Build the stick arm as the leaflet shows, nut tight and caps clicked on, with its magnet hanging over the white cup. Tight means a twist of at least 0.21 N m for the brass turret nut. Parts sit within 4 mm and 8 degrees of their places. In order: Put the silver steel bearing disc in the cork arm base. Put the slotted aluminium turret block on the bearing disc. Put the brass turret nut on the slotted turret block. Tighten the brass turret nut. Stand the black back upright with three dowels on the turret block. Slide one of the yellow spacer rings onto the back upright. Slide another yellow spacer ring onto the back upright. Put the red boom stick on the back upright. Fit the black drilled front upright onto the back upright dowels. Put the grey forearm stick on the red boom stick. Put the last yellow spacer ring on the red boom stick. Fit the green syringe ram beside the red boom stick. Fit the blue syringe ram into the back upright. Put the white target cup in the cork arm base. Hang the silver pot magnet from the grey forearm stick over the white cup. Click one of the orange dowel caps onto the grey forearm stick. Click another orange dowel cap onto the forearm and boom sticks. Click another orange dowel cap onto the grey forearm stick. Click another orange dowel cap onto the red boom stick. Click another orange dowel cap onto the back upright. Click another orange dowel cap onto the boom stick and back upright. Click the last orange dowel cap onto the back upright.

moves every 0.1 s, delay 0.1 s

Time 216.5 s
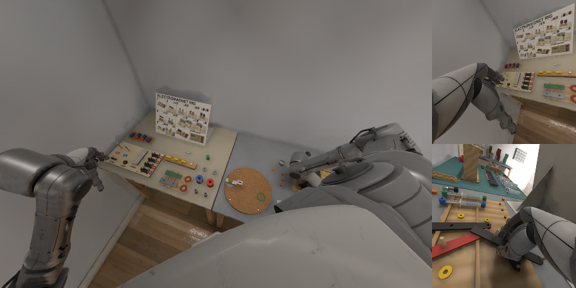C552 R638710337527596510561491422018t515531634i525565635m507566635r489544571e620587316 L397617312500600500540500409104t509510633i525388635m506387635r489387631e383630233 E476552

Rt500506499i500498499m500497499
Rt502518495i499493497m500491497r500500498
Rt503528490i498489495m499487494r500500497
Rt503530489i497486495m499486494r500500497
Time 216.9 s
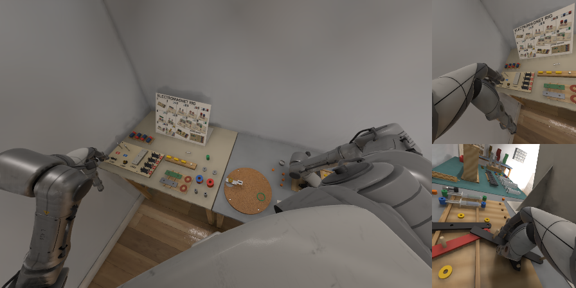C552 R638710337527596510562491422015t516533634i526564635m507565635r489544569e620587316 L397617312500600500540500409104t509510633i525388635m506387635r489387631e383630233 E476552

R500497499t502522492i498489496m499489495r500500497
R500494499t502520494i498490497m500490496r500500497
R500490499t502520493r500500497
R500485499t502520493r500500497
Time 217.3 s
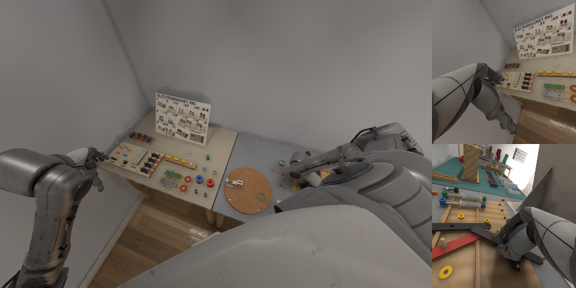C552 R638709337527596510562491422015t516534634i525564635m507565635r489544566e620586316 L397617312500600500540500409104t509510633i525388635m506387635r489387631e383630233 E476552

R500481499t502520493r500501497
R500479499t501520494r500501497
R500483498t501520494e503484503
R500491498t501520494r500501498
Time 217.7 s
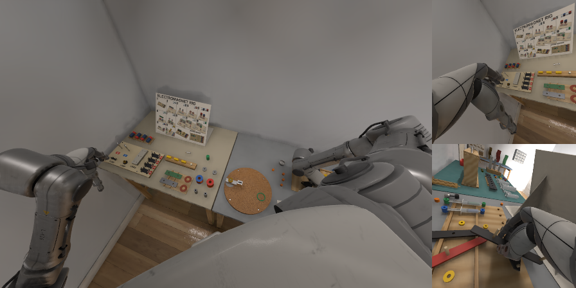C552 R638701337527596510562491422015t516534634i525564635m507565635r489545562e623580316 L397617312500600500540500409104t509510633i525388635m506387635r489387631e383631233 E476552

R499497499t501520493
Rt501520493r500501499
Rt501520493r499501499
Rt501520493
Rt501520493
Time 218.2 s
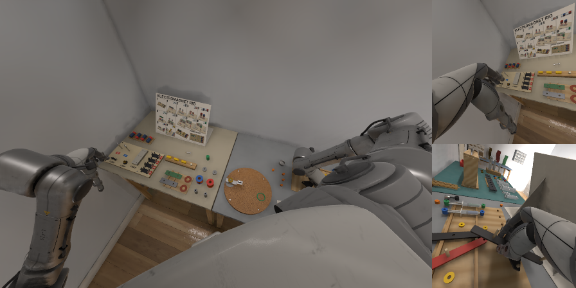C552 R638700337527596510562491422015t516534634i525564635m507565635r489546560e623578316 L397618312500600500540500409104t509510633i525388635m506387635r489387631e383631233 E476552

Rt501520493
Rt501520493
R495491499501502501500t501520493 L493502500
R487479499501505504500t501520493 L481506502498501499500
R474472499501508505500t501521493i499489496m499489495 L468510502497501499500
R459475498502512505500t502524491i498488495m499487494 L459513501498501499500
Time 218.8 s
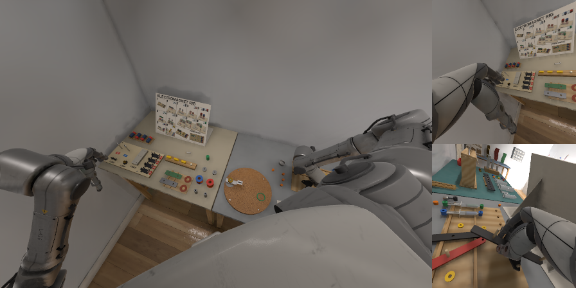C552 R635697337525596510559493420015t516534634i525564635m507565635r488546560e624574316 L393619312500600498540498408104t509510633i525388635m506387635r489387631e382630231 E476552

R449481498502514504500t502527489i498486494m499486493 L458512494
R445485499501514504500t502529489 L461508481502500499500
R444487499500513504500t502529489 L466502471503499500500
R445489498500513503500t502529489m498486493 L473495468503498502500
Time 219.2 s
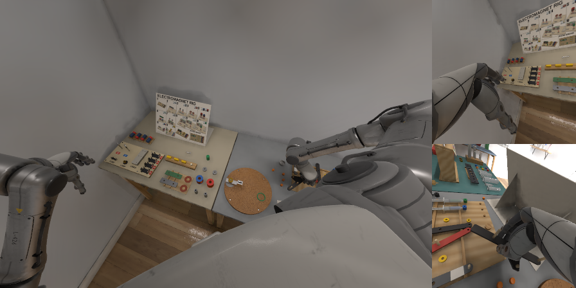C552 R616688337521597509543499410014t516534634i526564635m508564635r488546560e624569318 L377624310502600497539496408104t509510633i525388635m506387635r489387631e378628221 E476552

R444490499501513502500t502529489 L482493474502499503500
R444491500501513502500t503529489 L492496487
R443491499500513502500t503529489 L498499497
R443492499501513502500t503529489
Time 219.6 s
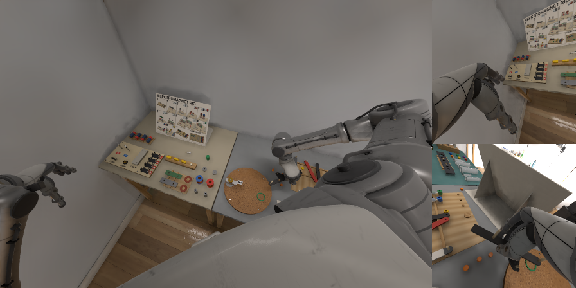C552 R589683337519598506523502403014t516534634i526564635m506564635r488546560e618573325 L368622301500600500540500408104t509510633i525388635m506387635r489387631e376627210 E476552

R443492499501512503500t502529489
R444491497501512503500t502529489
R444490496502512504500t502529489e484509513
R445490495503511504500t502529489
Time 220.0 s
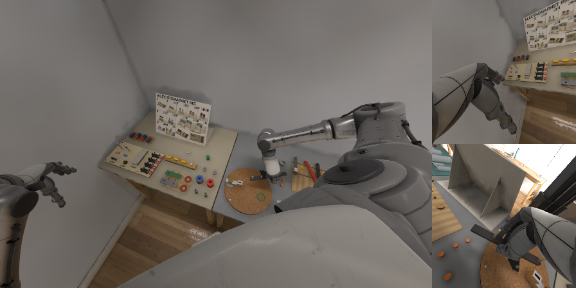C552 R568680336518598505508503400014t516534634i526564635m506564635r488546560e614577328 L369622301500600499540500408104t509510633i525388635m506387635r489387631e377627210 E476552

R445490495504511505500t502529489
R445490495505511506500t502529489
R445490494505510507500t502529489
R446489492506509507500t502529489
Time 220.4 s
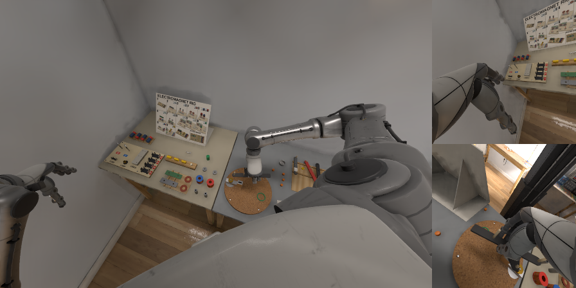C552 R541675335512599509489510401014t516534634i526564635m506564635r488546560e606583334 L369622301500600499540500408104t509510633i525388635m506387635r489387631e377627210 E476552

R446489491507509508500t502529489
R446489491508509508500t502529489
R446488490509508509500t502529489
R446488489510508510500t502529489
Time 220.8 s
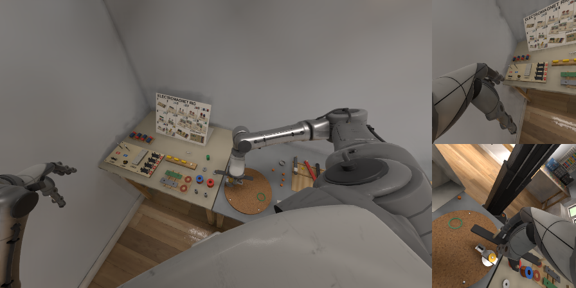C552 R521672332505598517477517404014t516534634i526563635m506564635r488546560e601588336 L369622301500600499540500408104t509510633i525388635m506387635r489387631e377627210 E476552

R446488487512508511500t502529489
R447488486513507511500t502529489
R448487485513506512500t502529489
R448487485514506512500t502529489
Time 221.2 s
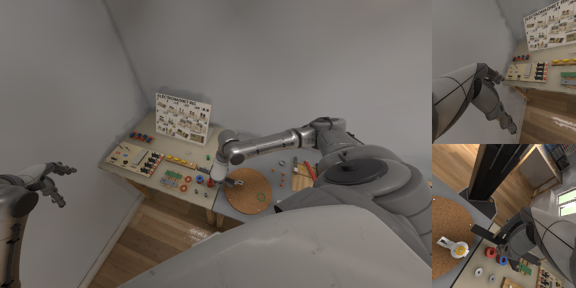C552 R497667329495594533463528412014t516534634i526564635m506564635r488546560e592599336 L369622301500600499540500408104t509510633i525388635m506387635r489387631e377627210 E476552

R448488484515506513500t502529489
R448488482516506513500t502529489
R449488480515505513500t502529489
R449488479515505514500t502529489
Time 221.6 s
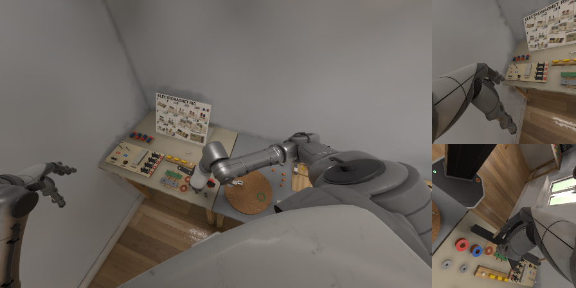C552 R472661322482582554448539424014t516534634i526563635m506564635r488546560e573618329 L369622301500600499540500408104t509510633i525388635m506387635r489387631e377627210 E476552

R450488478514505515500t502529489
R451488476513505516500t502529489
R453488473512504517500t502529489
R454489470512503517500t502529489
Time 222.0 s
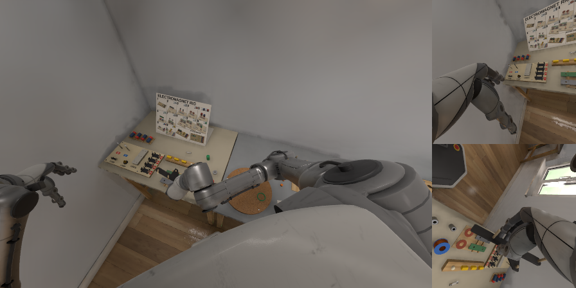C552 R453656316473568568436540435014t516533634i526563635m506564635r488546560e560629321 L369622301500600499540500408104t509510633i525388635m506387635r489387631e377627210 E476552

R456490468510502518500t502529489
R460491465508501519500t502529489
R464492463507500520500t502529489
R468492461505498520500t502529489
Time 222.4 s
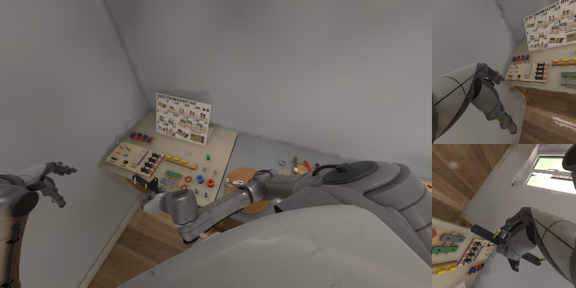C552 R433651303462550578424531443014t516533634i526563635m506564635r488546560e547640306 L369622301500600499540500408104t509510633i525388635m506387635r489387631e377627210 E476552

R471493460504498520500t502529489
R473494462504498521500t502529489
R476495466504500521500t502529488
R480496471504502520500t502529488
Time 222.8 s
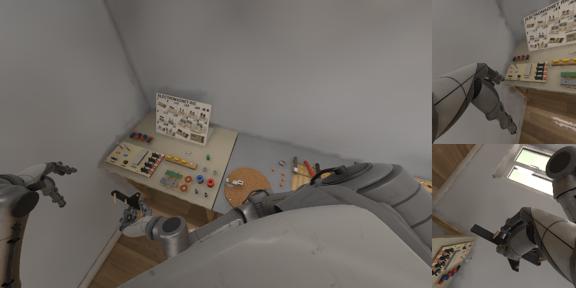C552 R417647286448529580418509444014t516533634i526563635m506564635r488546560e542647283 L369622301500600500540500408104t509510633i525388635m506387635r489387631e377627210 E476552

R486498478504501515500t502529489
R494500488t501529489
R500500497501499502500t501529489
Rt501526490i497488495m500488494
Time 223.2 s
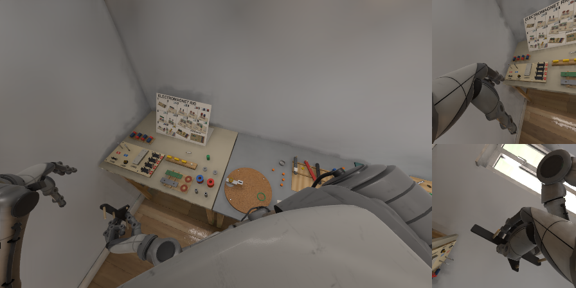C552 R412646280447518583416497446014t516534634i526564635m506564635r488546560e541649276 L369622301500600500540500408104t509510633i525388635m506387635r489387631e377627211 E476552

Rt500520493i498490497m500491496
Rt500520493
Rt500520493
R503499498t500520493 L502498497
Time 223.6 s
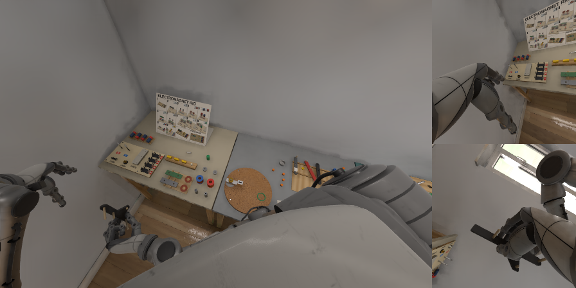C552 R412646280446518582416497446015t516534634i526564635m507565635r488546560e541649276 L369622301500600500540500408104t509510633i525388635m506387635r489387631e377627210 E476552

Rt500520493
Rt500520493
Rt500520493
Rt500520493
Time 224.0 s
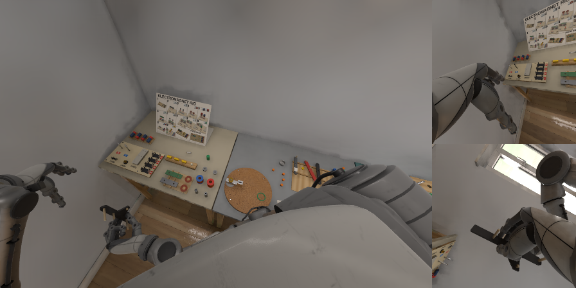C552 R413646279446518582416497446015t516534634i526564635m507565635r488546560e541649276 L369622301500600500540500408104t509510633i525388635m506387635r489387631e377627210 E476552

Rt500520493i498490496
Rt500520493 B500498494
Rt500520493 B498493480
Rt500520493 B497488464
R505499501t500520493 B496483450
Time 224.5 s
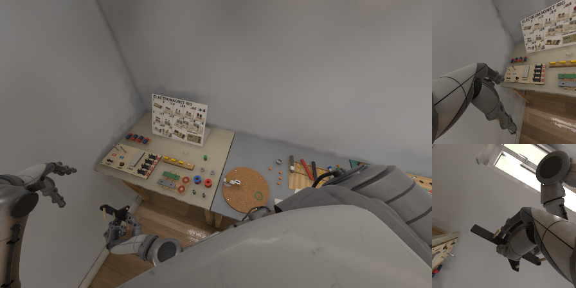C552 R413646280446518582416497446015t516533634i526564635m507564635r488546560e542649277 L370623301500600500540500408104t509510633i525388635m506387635r489387631e378627209 E476552

Rt500520493 B495480439
Rt500520493 B494478432
Rt500520493 B493477430
Rt500520493 B494478433
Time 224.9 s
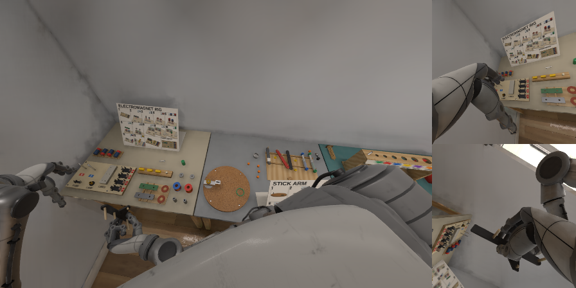C552 R413646279446518582416497446015t516533634i526564635m507564635r488546560e542649275 L369622300500600499540499408104t509510633i525388635m506387635r489387631e377627210 E476552

Rt500520493 B495480440
Rt500520493 B496484452
Rt500520493 B497489466
Rt500520493 B498495483
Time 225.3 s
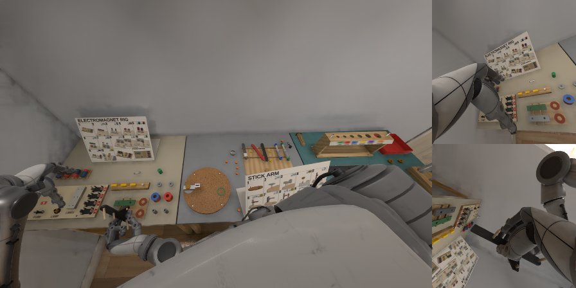C552 R412646279446517582416497445015t516533634i526564635m507564635r488546560e539649275 L369622300500600499540499408104t509510633i525388635m507387635r489387631e376627208 E476552

Rt500520493 B501497490
Rt500520493 B504494482
Rt500520494 B508488467
Rt500520494 B511483452
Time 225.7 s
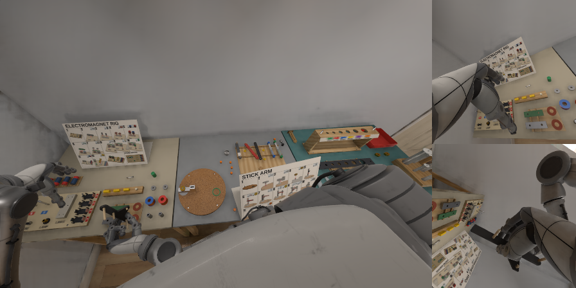C552 R413646280446517582416498446015t516533634i526564635m507564635r488546560e542649277 L369623301500600500540500408104t509510633i525388635m506387635r489387631e378627210 E476552

Rt500520493 B513478441
Rt500521493 B514476433
Rt500520493 B515475430
Rt500520493 B515475431
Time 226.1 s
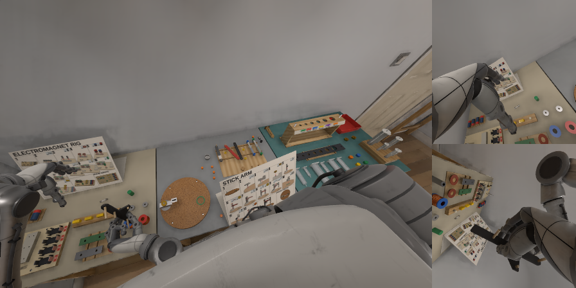C552 R413646279446518582416497446015t516533634i526564635m507564635r488546560e542649275 L369622301500600499540499408104t509510633i525388635m506387635r489387631e377627210 E476552

Rt499520493 B514477437
Rt499520493 B511481447
Rt499520493 B509486459
Rt499520493 B506491474
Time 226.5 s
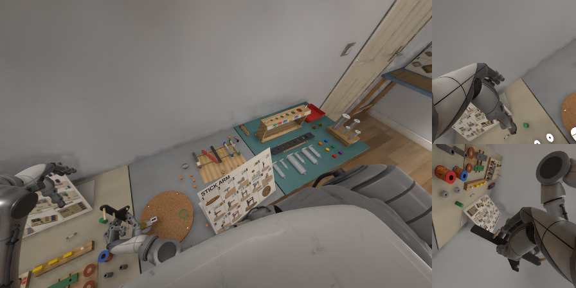C552 R412646279446518582416497446015t516533634i526564635m507564635r488546560e540649274 L369622300500600499540499408104t509510633i525388635m506387635r489387631e377627206 E476552

Rt499520493
Rt499520493
Rt499520493
Rt499520494
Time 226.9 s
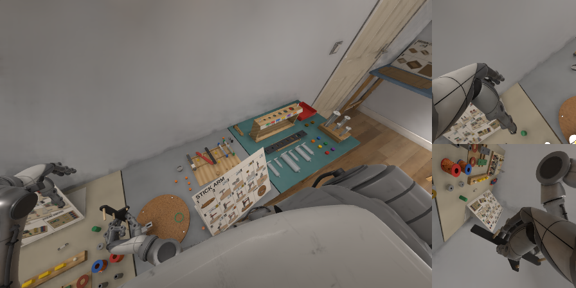C552 R413646279446517582416497445015t516533634i526564635m507564635r488546560e541649275 L369622300500600500540500408104t509510633i525388635m506387635r489387631e377627210 E476552

Rt499520494
Rt499520494
Rt499521493
Rt499521493
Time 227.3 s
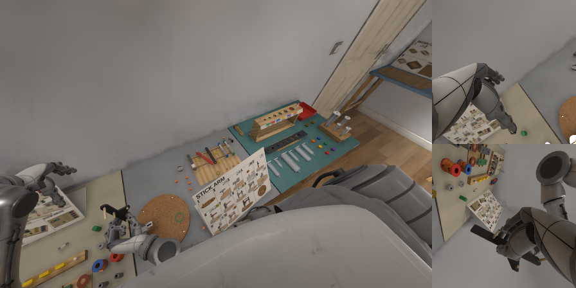C552 R413646279446518582416497446015t516533634i526564635m507564635r488546560e541649275 L369622301500600499540500408104t509510633i525388635m506387635r489387631e377627210 E476552

Rt499521493
Rt499521493
R502504500t499521493
R504517502t499521493
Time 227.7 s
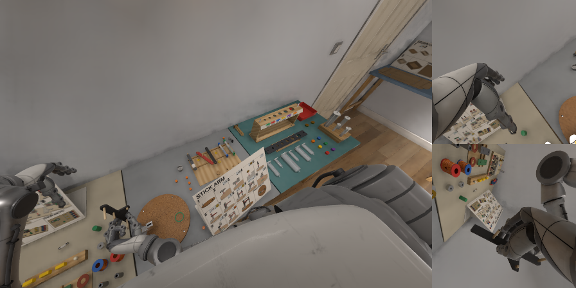C552 R413647279446518582416497446015t516533634i526564635m507564635r488546560e542649276 L369622301500600500540500408104t509510633i525388635m506387635r489387631e377627210 E476552

R507531503500501500500t499521493
R508542504500502501500t499521493
R508546503t499521493m499490496e503499508
R506546502500501500500t500524491i498489496m499489495e498498513
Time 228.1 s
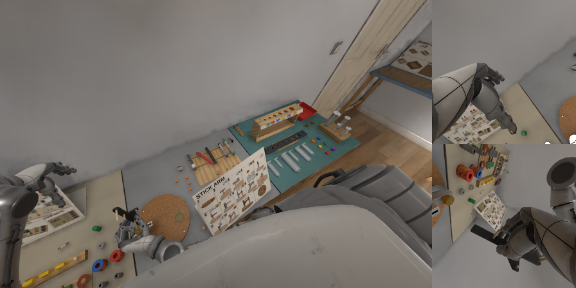C552 R415663281448517584415496448015t516533634i526564635m507564635r488546560e545649276 L369622301500600500540500408104t509510633i525388635m506387635r489387631e377627210 E476552

R504541502t500528489i498487495m499487494
R502532501t501529489i497486495m500486494
R502521500t501529489
R501509499t500529489
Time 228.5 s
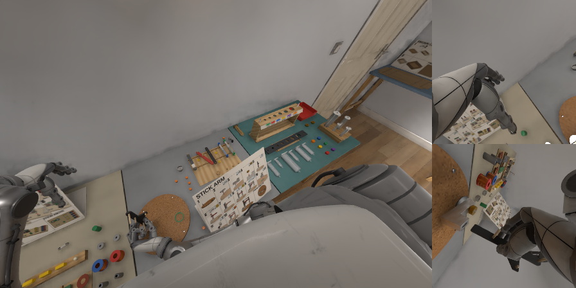C552 R416677282448517584415497448014t516534634i525564635m508564635r488546560e542648280 L369622301500600500540500408104t509510633i525388635m506387635r489387631e377627210 E476552

R501502499t500528489m498487494
Rt499520493i499491497m498491496
Rt499520493
Rt499520493
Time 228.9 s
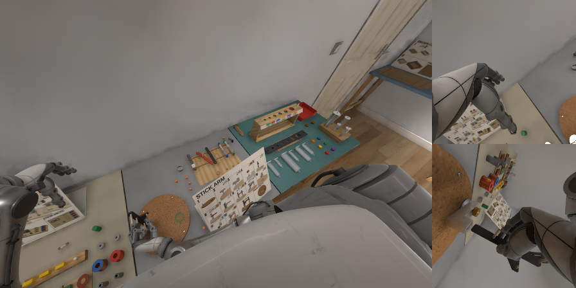C552 R416678282448517584415497448015t516533634i525564635m506564635r488546560e542648280 L369622301500600500540500408104t509510633i525388635m506387635r489387631e377627210 E476552

Rt499520493i499490496
Rt499520493
Rt499520493
Rt499520493
Rt499520494
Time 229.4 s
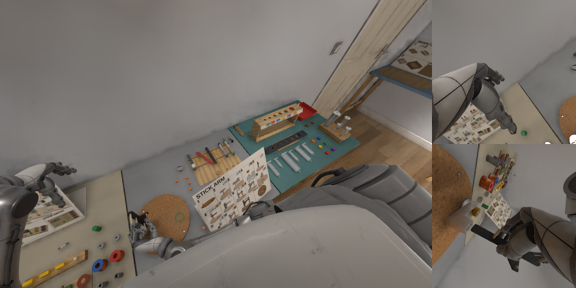C552 R416678282448517584415497448015t516533634i525564635m506564635r488546560e542648280 L369622301500600500540500408104t509510633i525388635m506387635r489387631e377627210 E476552

R502499500t499520493
R502499501t499520493
Rt499521493
Rt499521493
Rt498521493
Rt498520493
R501501499503501501500t498520493
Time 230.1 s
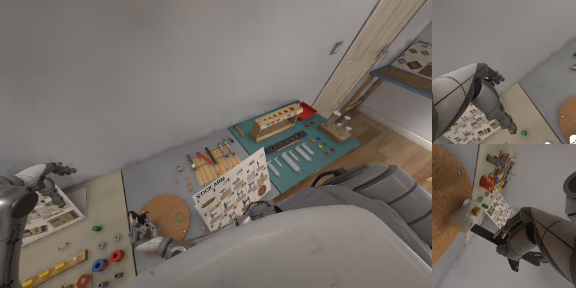C552 R416678282448517584415497448015t516533634i525564635m506564635r488546560e542648280 L369622301500600500540500408104t509510633i525388635m506387635r489387631e377627210 E476552

R500502498506501502500t498520493
R500501498506501502500t498521493
R501500499t498521493
Rt498520493m500490495
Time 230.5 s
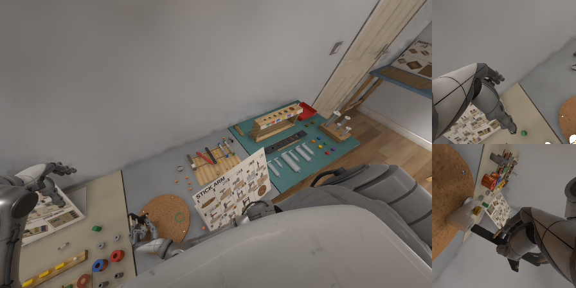C552 R416679281449511585414498449015t516533634i525564635m506564635r488546560e540648280 L369622301500600500540500408104t509510633i525388635m506387635r489387631e377627210 E476552

Rt498520493
Rt498520493i498491497
Rt498521493m499491496
Rt498521493
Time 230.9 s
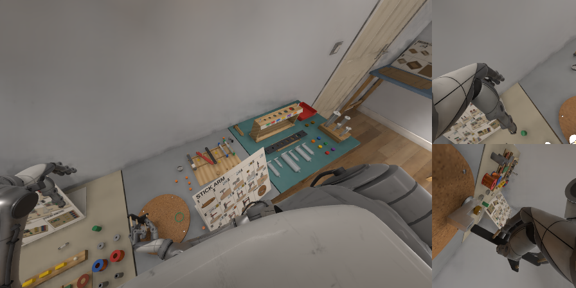C552 R416679281449511585414499449015t516533634i525564635m507564635r488546560e540648280 L369622301500600500540500408104t509510633i525388635m506387635r489387631e377627210 E476552

R501501500t498521493i499491497
R502503500t498521493
R502504500t498521493
R501503500t498521493
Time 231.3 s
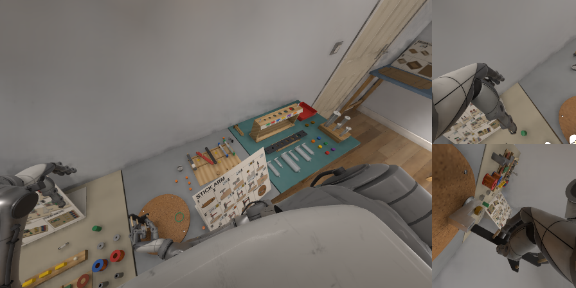C552 R416680282449511585414499449015t516533634i525564635m507564635r488546560e540648281 L369622301500600500540500408104t509510633i525388635m506387635r489387631e377627210 E476552

R501502499t498521493
R501503499t498521493
Rt498521493m499490496
Rt499524491i498489496m499488494
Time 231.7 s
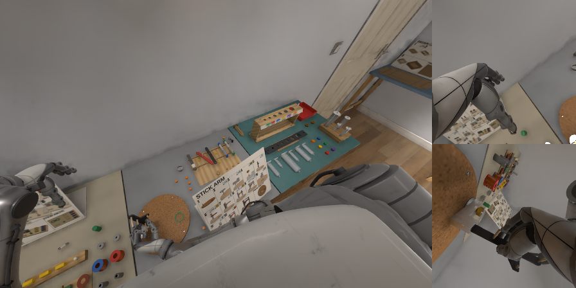C552 R416681282449510585414498449015t516533634i525564635m507564635r488546560e539648281 L369622301500600500540500408104t509510633i525388635m506387635r489387631e377627210 E476552

Rt499528490i498488496m499487494
Rt499529489i498487495m500486493
Rt499529489
Rt499529488
Rt499529488
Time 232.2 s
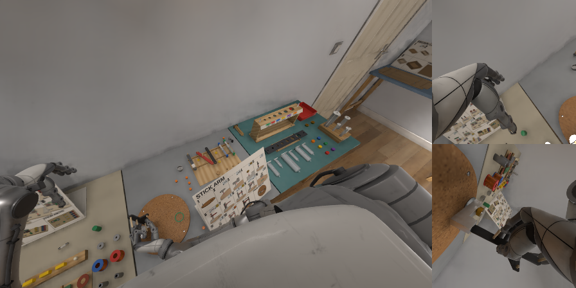C552 R416681282449510585414498449014t516533634i526563635m508564635r488546560e539648281 L369622301500600500540500408104t509510633i525388635m506387635r489387631e377627210 E476552

R502501500t499529488
R502500501t499529489
Rt499529489
Rt499529489
R503500499t499529489
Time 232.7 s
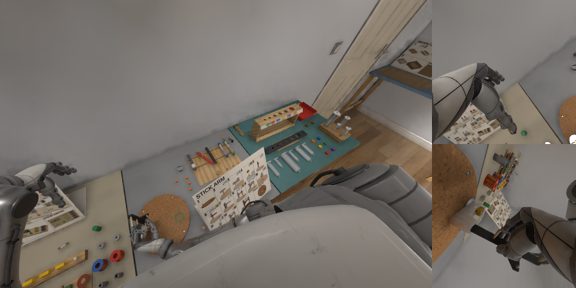C552 R416681282449510585414498449014t516533634i526563635m508564635r488546560e539648281 L369622301500600500540500408104t509510633i525388635m506387635r489387631e377627210 E476552

Rt499529489
R503500498t499529489
R502500498t499529489
R501500498t499529489
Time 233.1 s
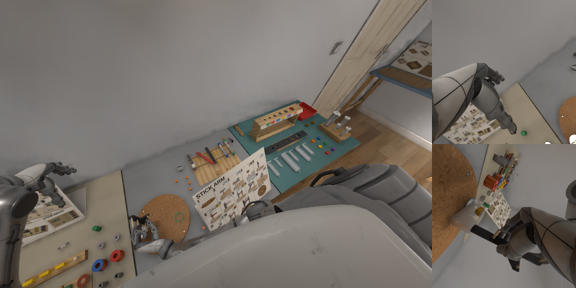C552 R416681281449511585414498449014t516533634i526563635m508564635r488546560e540648281 L369622301500600500540500408104t509510633i525388635m506387635r489387631e377627210 E476552

R500500499t499529489
R499500500t499529489
R499500502t499529489
R500500503t500529489
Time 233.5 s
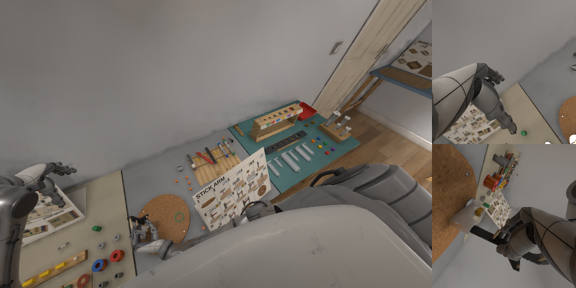C552 R415681281449510585414499449014t516533634i526563635m508564635r488546560e539648281 L369622301500600500540500408104t509510633i525388635m506387635r489387631e377627210 E476552

R502500503t500529489
Rt500529489
R504500500t500529489
R504501499t500529489
